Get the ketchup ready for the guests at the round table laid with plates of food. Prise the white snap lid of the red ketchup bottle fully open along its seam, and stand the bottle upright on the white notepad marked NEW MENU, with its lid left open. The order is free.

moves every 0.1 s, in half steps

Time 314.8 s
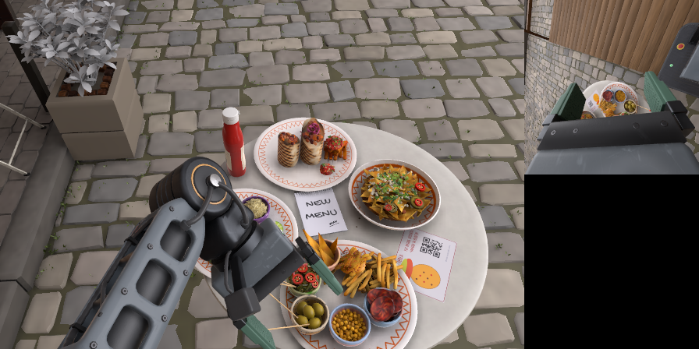C549 R507622303562566459423541450094e455589242

hold
R498502509498496499500
R496506525498490496500
R492514547497482490500
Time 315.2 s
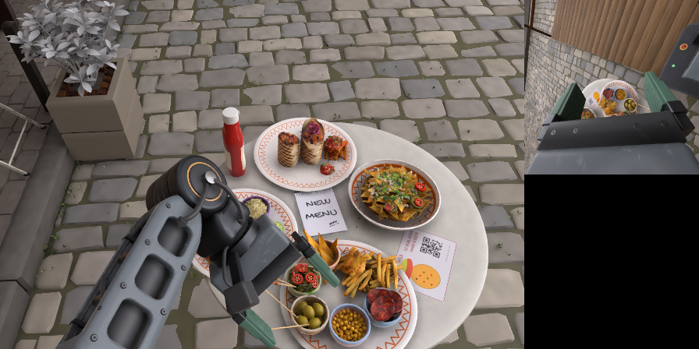C549 R507623306565565460426542448094e455589243

R488520569495472486500
R484526588494464485500
R481530601493460482500
R481530608493456480500
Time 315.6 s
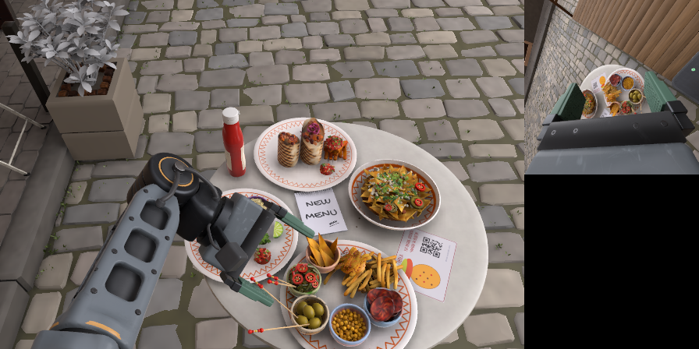C549 R504628323579556475445546430094e458588252

R480530613493454480500
R478530612493454480500
R477532610493454480500
R476532612493454480500
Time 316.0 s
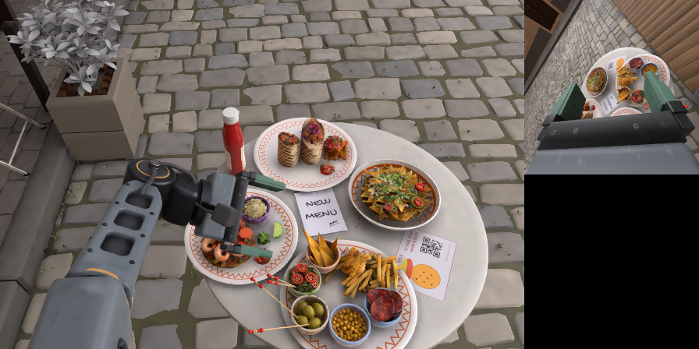C549 R499635350591540504483547413094e458589265

R476532612493454480500
R476532612493454480500
R476530612493454480500
R474530614493454480500
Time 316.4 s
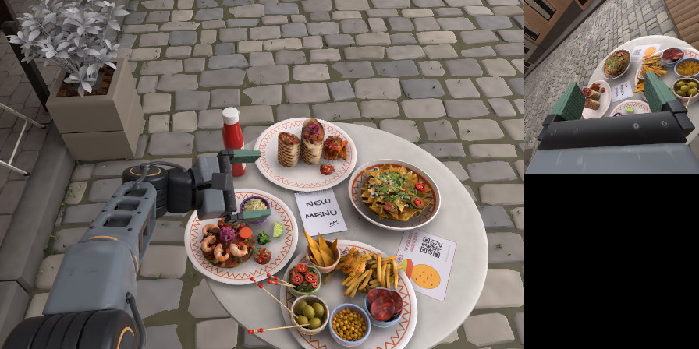C549 R494642374590528532519542411094e456592279

R473532612493454480500
R471532611493454480500
R471532611493454480500
R472532610493454480500
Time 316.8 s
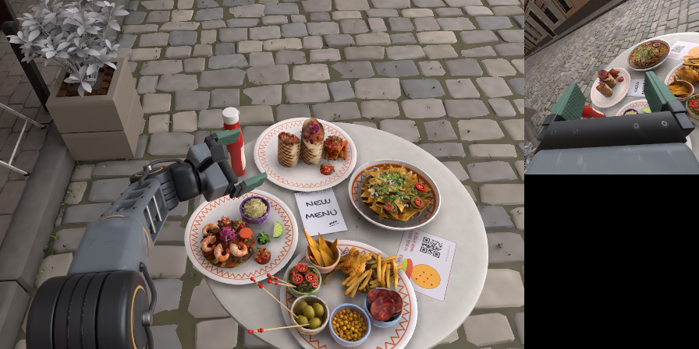C549 R488649397578518559553532421094e455598292

R472532610491454478500
R472532610491454478500
R471532608493454480500
R472534607493454480500
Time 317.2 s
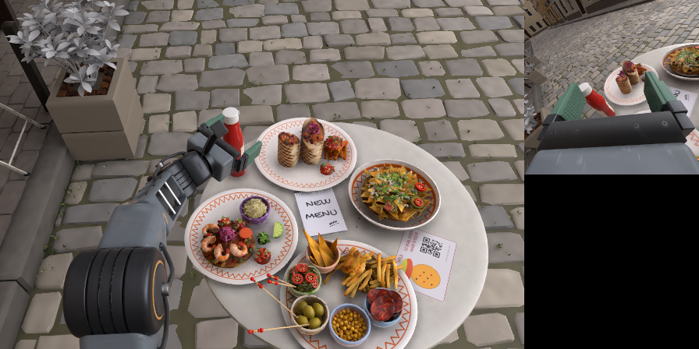C549 R481656421557512581579517442094e456608305

R470534605493454480500
R472532600493458482500
R478526586495464484500
R483520565495470486500
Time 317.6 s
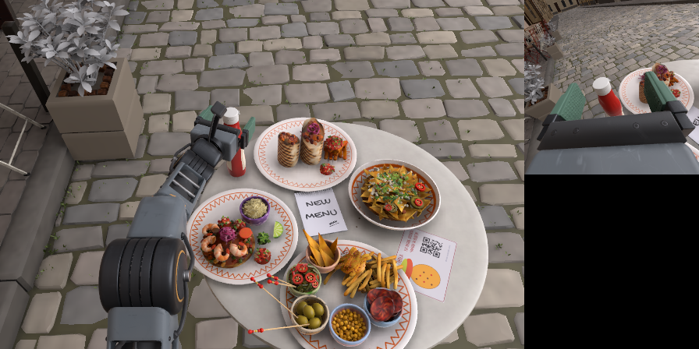C549 R475663441533510594594504466094e459620317

R489514544496480489500
R495506524499488494500
R497500510
hold
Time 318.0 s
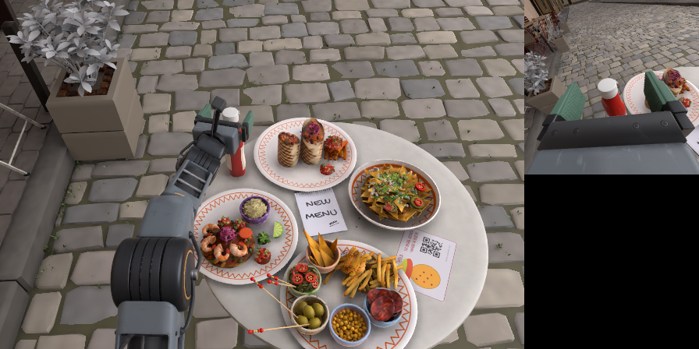C549 R474664446526510596596500473094e460625320

R502498501500500500500
hold
hold
hold
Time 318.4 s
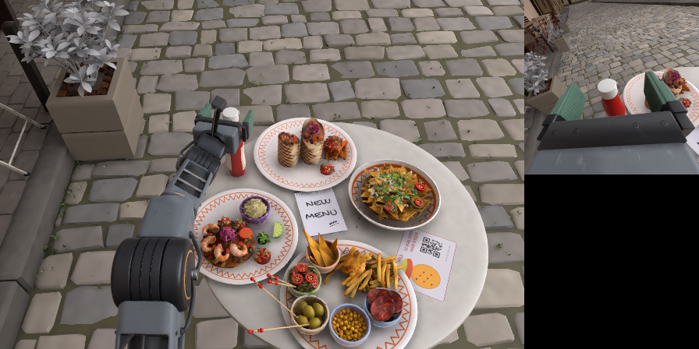C549 R474664446526510596596500473094e460626320

R500506507497498500486
R498516519496496502500
R499526534494496501500
R500534543494496501500
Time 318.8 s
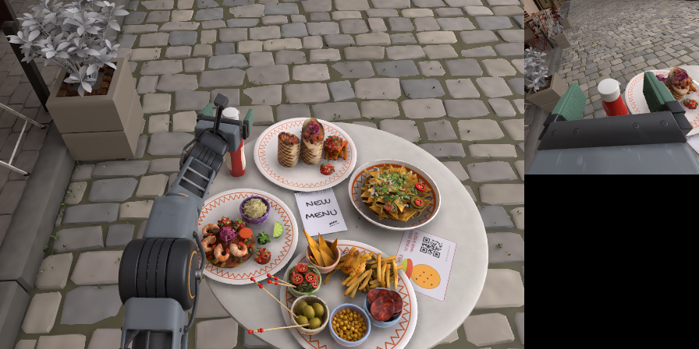C549 R474668451524514596597500476087e461630323

R503536545494496501500
R503534542494496501500
R502526534
R502516524499498502500
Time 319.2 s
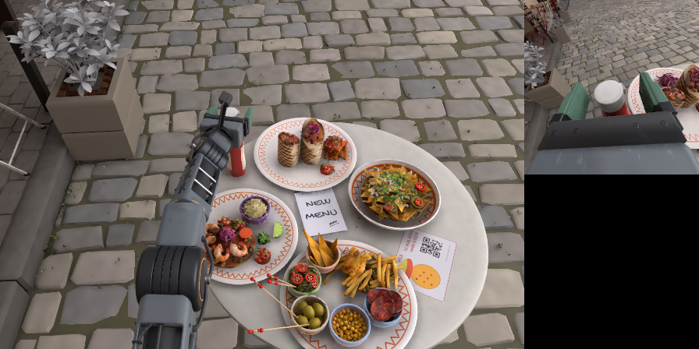C549 R474675459522517596598500478080e461645329

R502506511
hold
hold
hold
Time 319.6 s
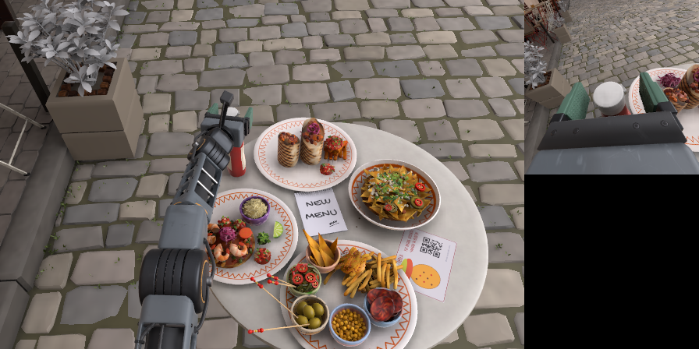C549 R475675460521517596598500478080e462648329

R500500500500500500460
R500500500500500500460
R500500500500500500460
hold
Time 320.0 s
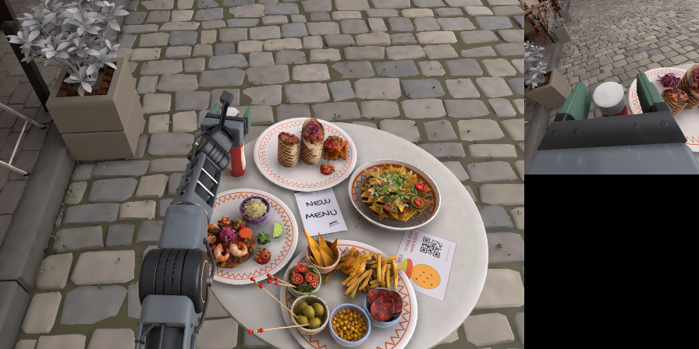C549 R475675460521517596598500478073e462648329

R500500500500500500460
R500500500500500500460
R500500500500500500460
R500500500500500500460
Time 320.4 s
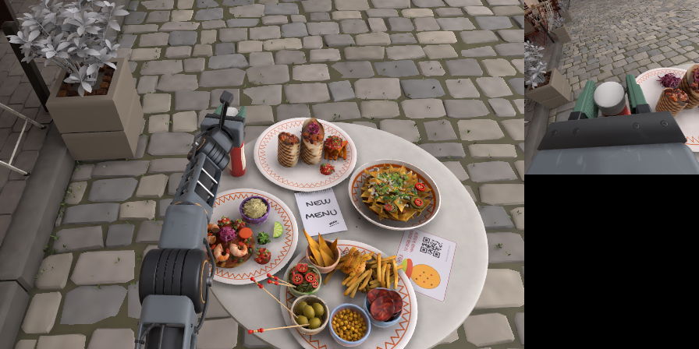C549 R474675460521517596598500478043e462648329

R500500500500500500490
R502500501500500500490
R501498498500500500490
R501486496
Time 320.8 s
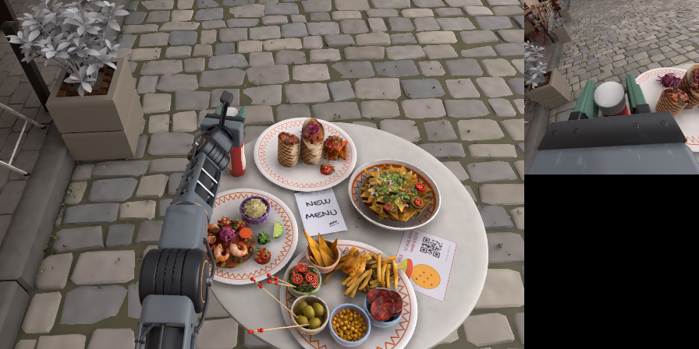C549 R475675460521517596598500478043e462648329

R503470492
R506440485500502500500
R514422478501506498500
R526412469503512500500
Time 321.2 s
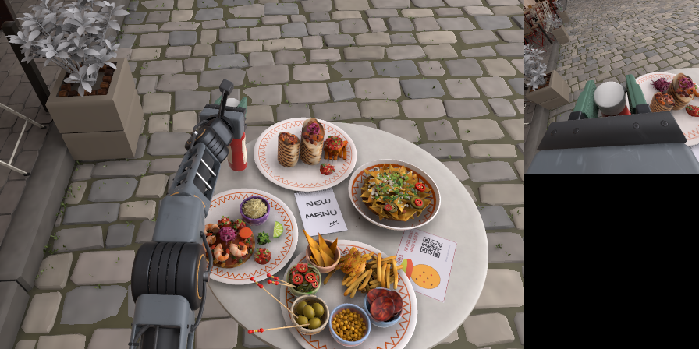C549 R476665457523518596597499476043e462639327

R542412461502516501500
R558416453502524501500
R569430452503530500500
R575456451501534498500
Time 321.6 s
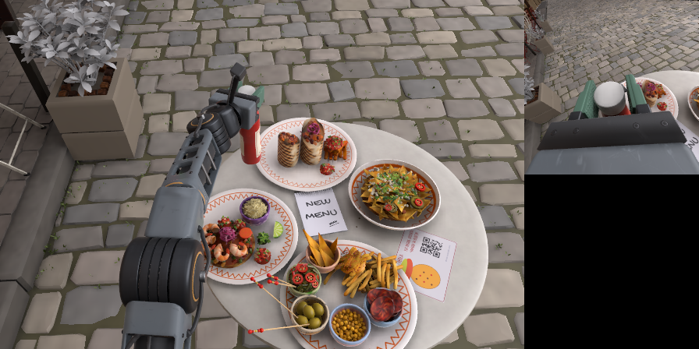C549 R489648447541517589591500458043e463625320

R580474450502536501500
R580488450502538501500
R577496451502538501500
R579508445500538500500
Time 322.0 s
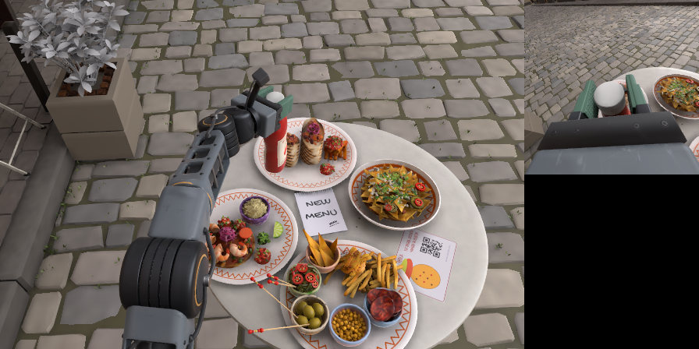C549 R504647437561518577578500438043e465620316

R582518441500538500500
R583530440503536500500
R580540440503534500500
R573554443500532500500
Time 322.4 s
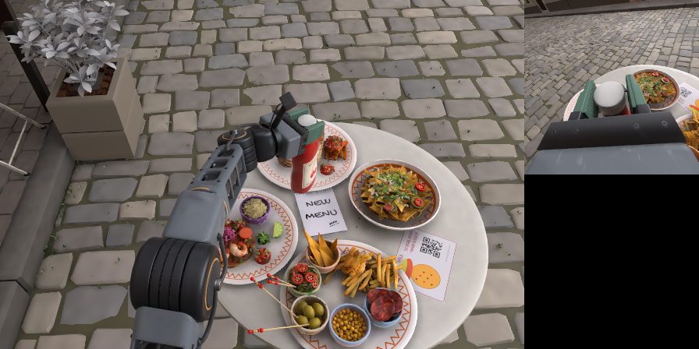C549 R523655423581517557557500418043e469620315

R563562450499528502500
R545568464502520501500
R527566478500512500500
R508552489
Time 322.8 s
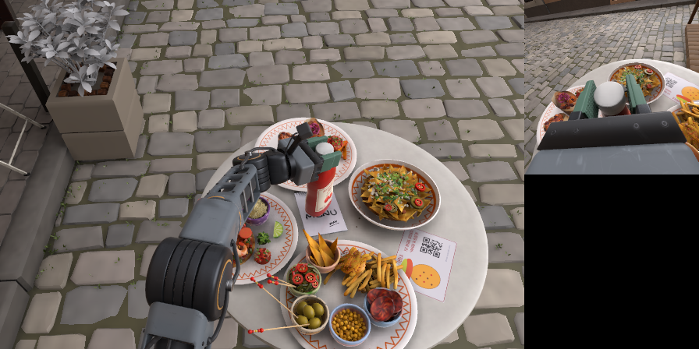C549 R532669416587517546546500411043e473624318

R502534494
R498514499
hold
hold
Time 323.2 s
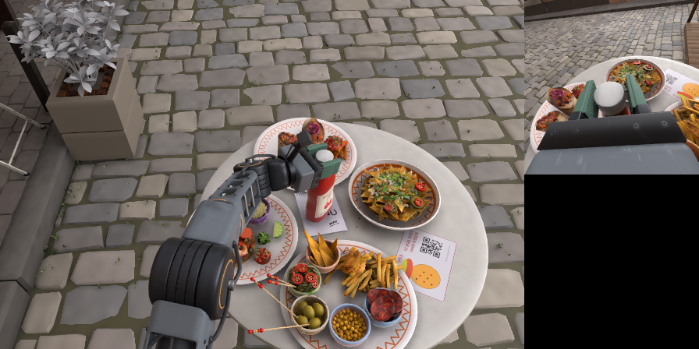C549 R532672416587517546546499411043e473626319

R500496500
R500498500
R500502500
R500504500
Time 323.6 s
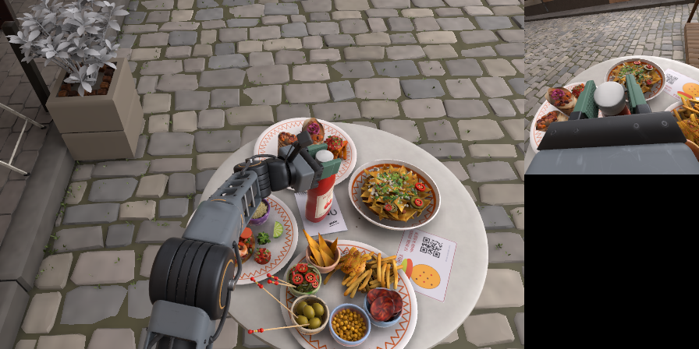C549 R532673416587518546546499411043e473626319

R498504499
R498504499
R498506499
R500506500
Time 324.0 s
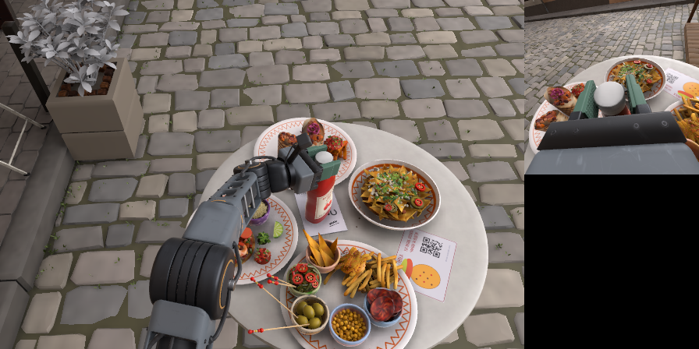C549 R532674416587517546546500411043e473627319

R500498500
hold
hold
hold
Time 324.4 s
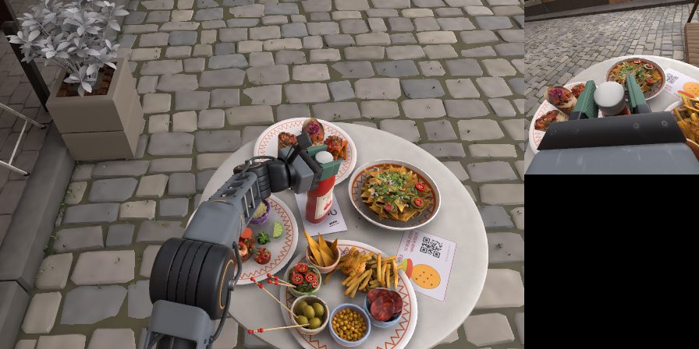C549 R532674416587517546546500411043e473627319

hold
hold
R500500500500500500523
hold
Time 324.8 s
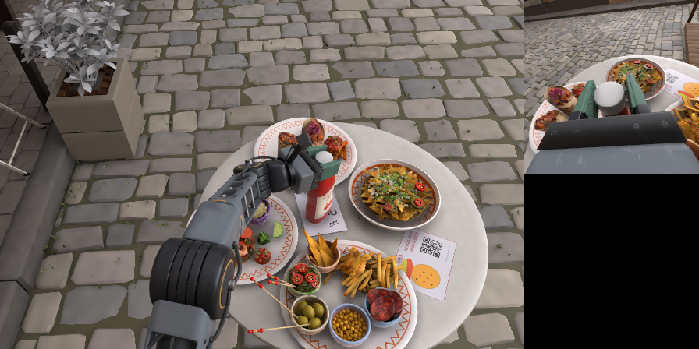C549 R532674416587517546546500411043e473627319

hold
hold
hold
hold
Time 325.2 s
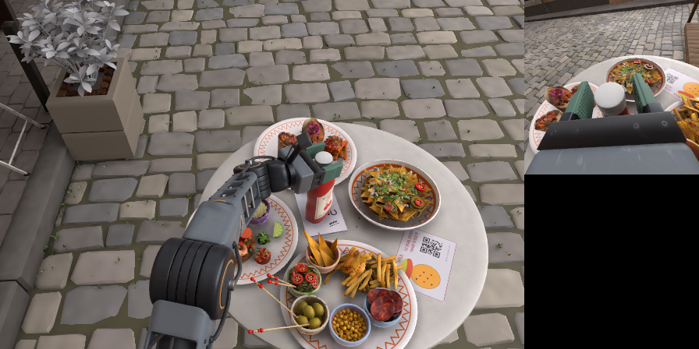C549 R532674416587517546546500411065e473627319

hold
hold
R500498500503498500500
R500492503504488498500
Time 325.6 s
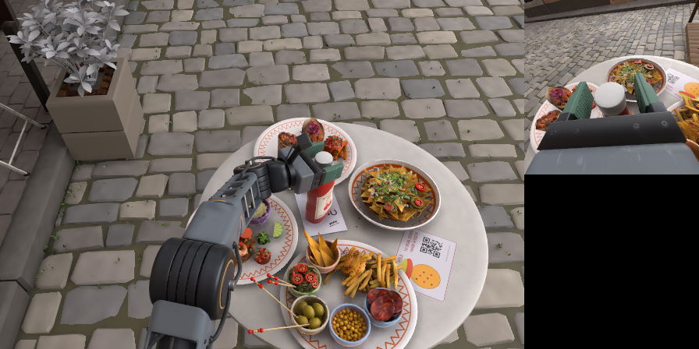C549 R532673416587516547548500412066e473627319

R501486506504476495500
R501482506506470492500
R500482507506466492500
R497480508506464492500
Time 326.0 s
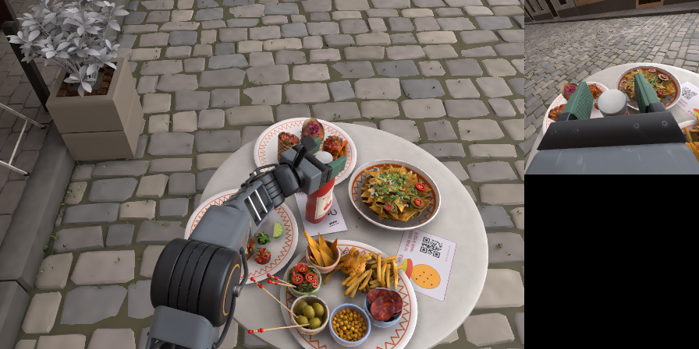C549 R532670418574510566567501425066e475622315

R498480506508466493500
R497482508508468493500
R498486506505474494500
hold
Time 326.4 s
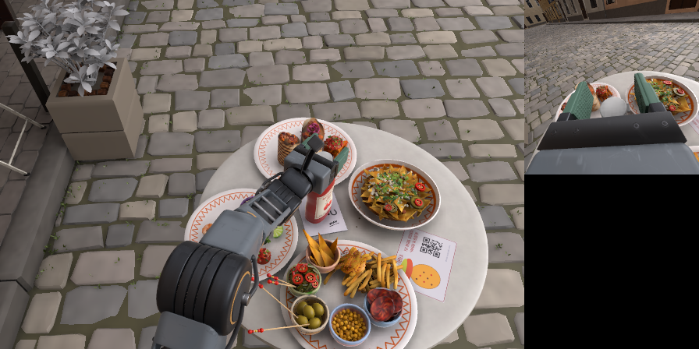C549 R531666419559503581581500441066e479618312

R500498500501494498500
R498500499500498500500
hold
R499498502
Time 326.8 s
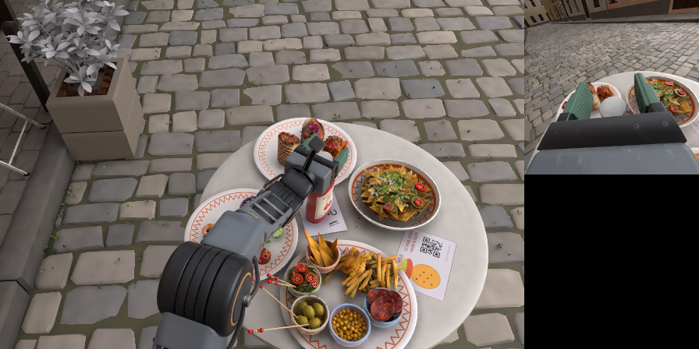C549 R531666419558503581581500442066e479618311

R500498503500500500460
R500500500500500500460
R500500500500500500460
R500500500
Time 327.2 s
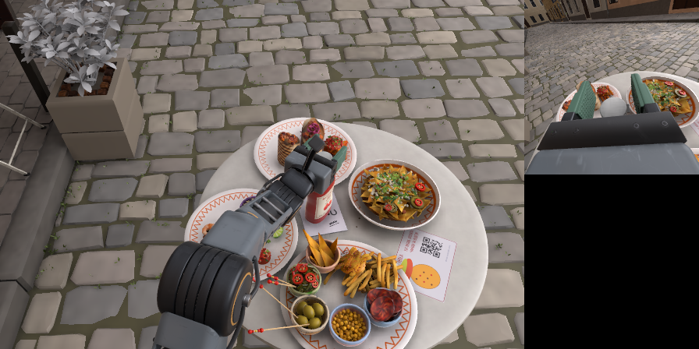C549 R531666419558503581581501442053e479618311

R500500500500500500460
R500500500500500500460
R500500500500500500460
hold
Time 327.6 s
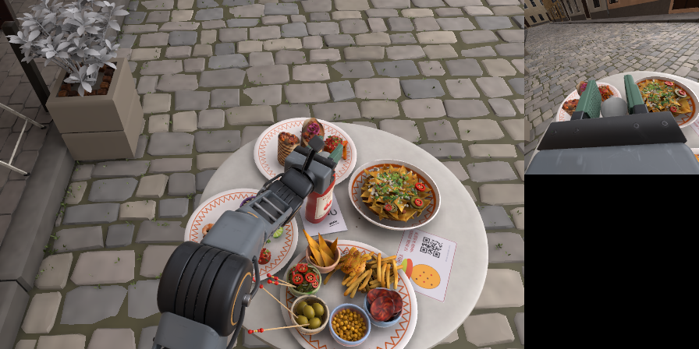C549 R531666419558503581581500442039e479618311

R500500500500500497500
R500498500496500495500
R500498500493500490500
R497496500488500483500
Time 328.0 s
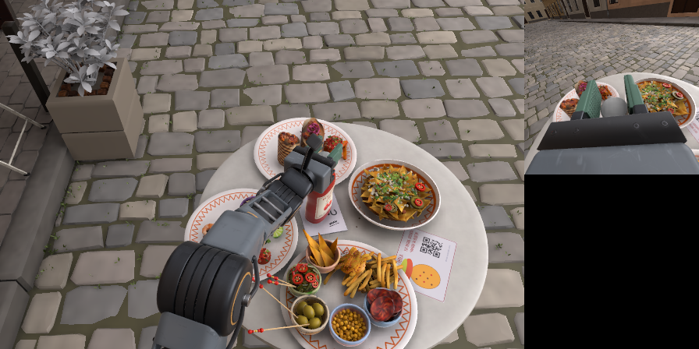C549 R531666419558503581581494442039e479618311

R495496504484500478500
R494496505480500473500
R494494505479500469500
R494496505477500468500
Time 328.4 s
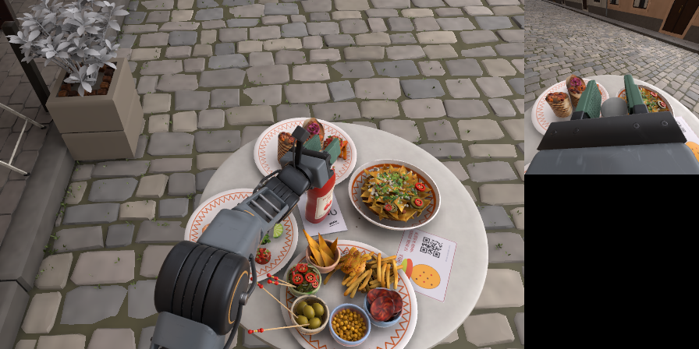C549 R529665420559503581577469445039e478618312

R491496506477500468500
R491498506479500469500
R492498507479500469500
R492498507477500468500
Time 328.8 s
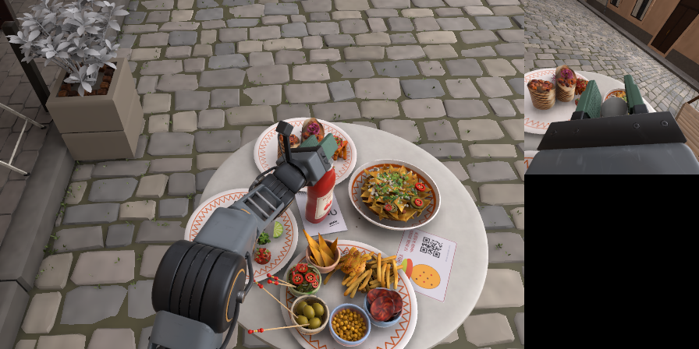C549 R528664422560503580567443452039e477619312

R491500506479500469500
R491500506479500472500
R494500505481500476500
R496500502489500484500
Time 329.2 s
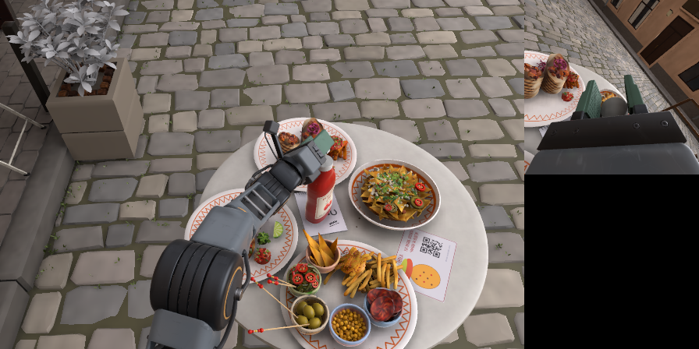C549 R526664423561503580554426461039e476619313

R499500502496500495500
hold
hold
R500498500500500500523
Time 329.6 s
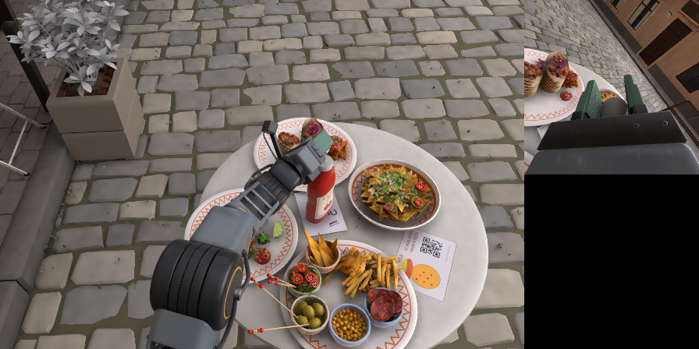C549 R526664423561503579553424462039e476619313

hold
hold
hold
hold
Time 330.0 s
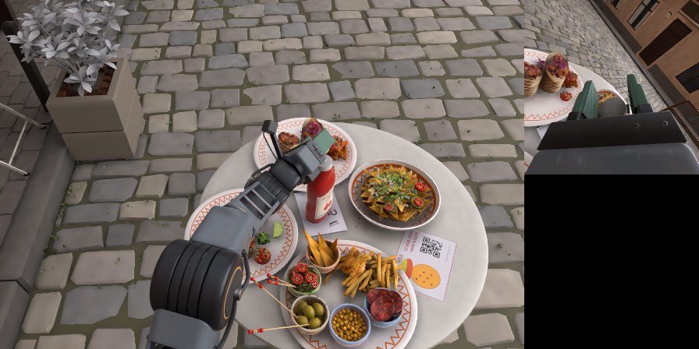C549 R526664423561503579553424462051e476619313

hold
hold
hold
R501500498503500502500
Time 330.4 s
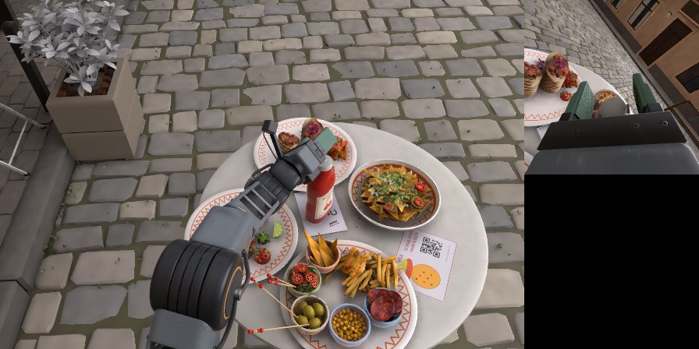C549 R526664423561503580553424462062e476619313

R501498498509500514500
R502494497518500526500
R504492495523500530500
R505496496523500532500
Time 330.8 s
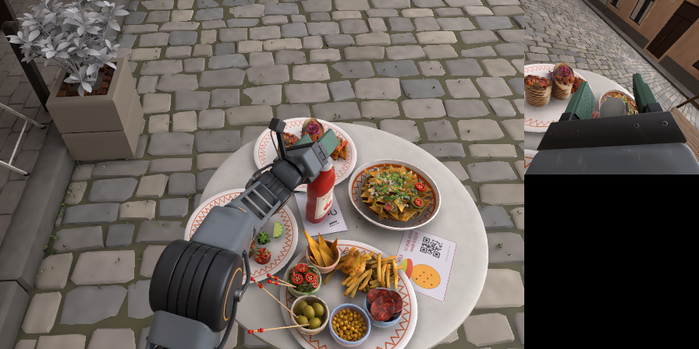C549 R526663422560503580565440453062e476618312

R505496496523500532500
R504496498521500531500
R502496497523500530500
R501496498524500531500
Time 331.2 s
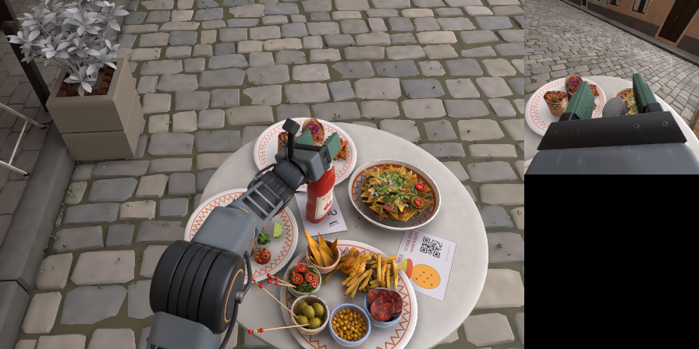C549 R527662422559503580575463446062e477618312

R500496500523500532500
R499496502521500531500
R497496500521500531500
R495494504521500528500
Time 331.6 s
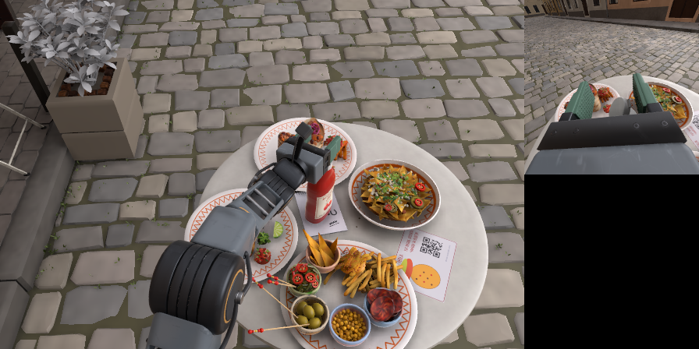C549 R527662422559503581581491442062e477617311

R488492509512500517500
R479490514
R474492518
R472494521
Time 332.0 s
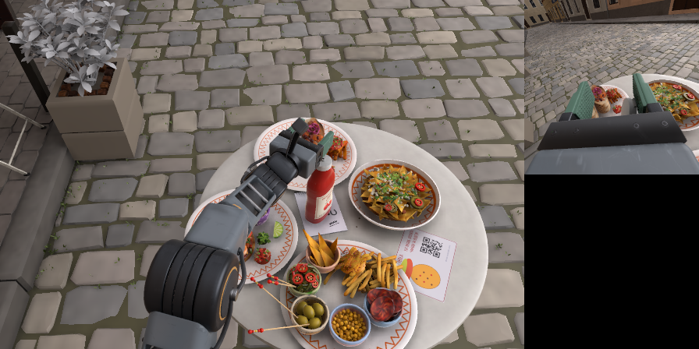C549 R523660425558503581581500442062e475618312

R472498521
R473500520
R475506516
R478512516
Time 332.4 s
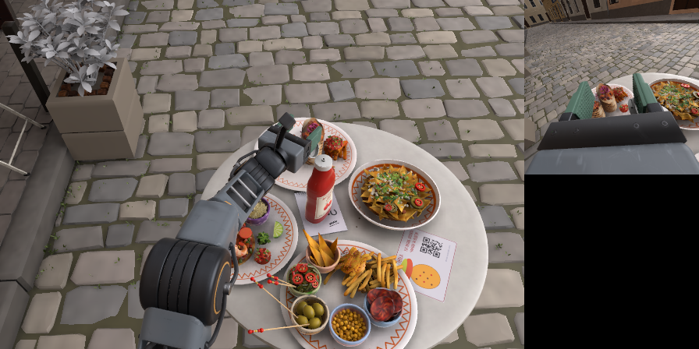C549 R517660429558504581581500442062e472620315

R483512512
R488512509
R494510505
R495506504
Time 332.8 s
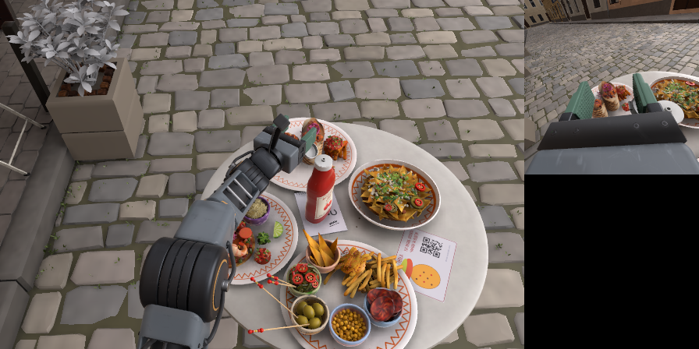C549 R515663431559503581581500441062e472622316

R496504502
R499504502
hold
hold
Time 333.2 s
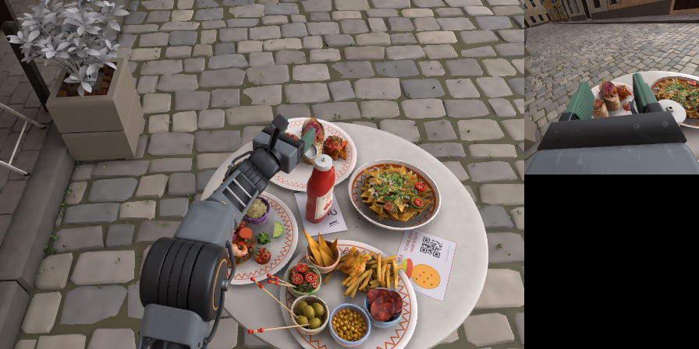C549 R514663431558503581581500442062e471622317

R501500498500500500532
R504492495
R506482489
R503474472
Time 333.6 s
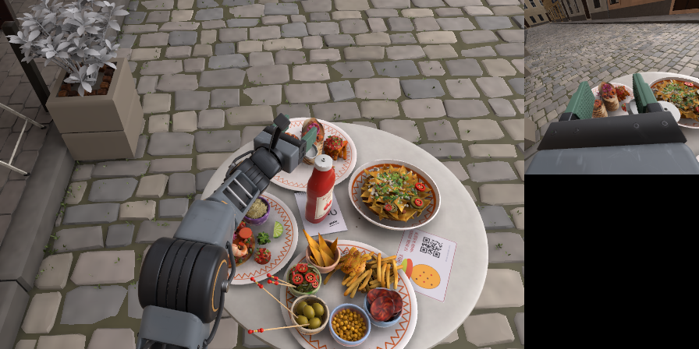C549 R515661429558503581581500442064e472621316

R498472456
R492476441
R486480432
R483482427
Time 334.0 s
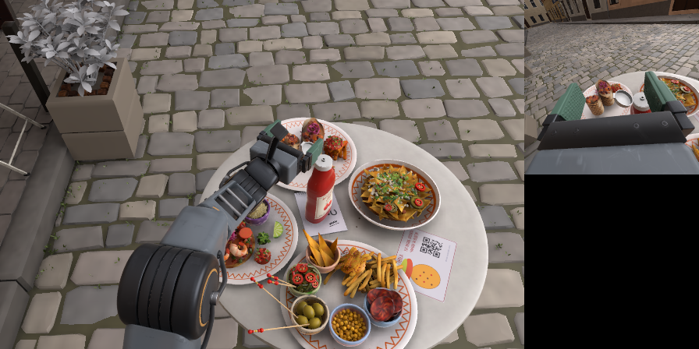C549 R513656416558503581581500442094e470610307

R483480427
R485482434
R488486446
R492492461
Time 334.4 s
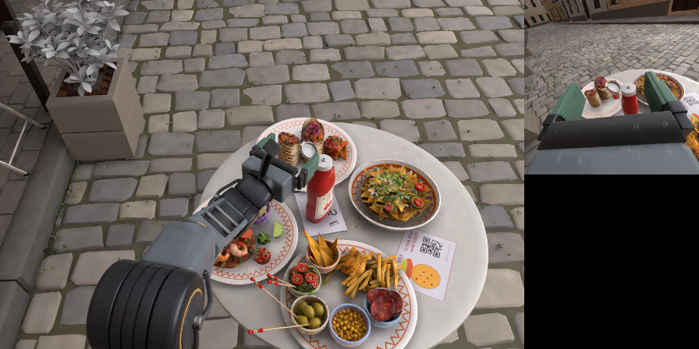C549 R510653403558503581581500442094e468602296

R494494475
hold
R500500497
hold
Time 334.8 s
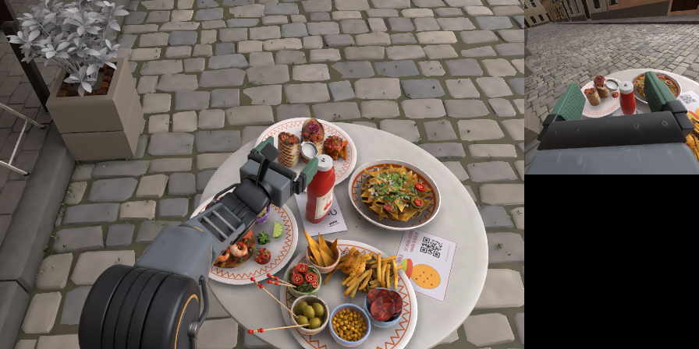C549 R509652401558503581581500442094e467600294

hold
hold
hold
hold
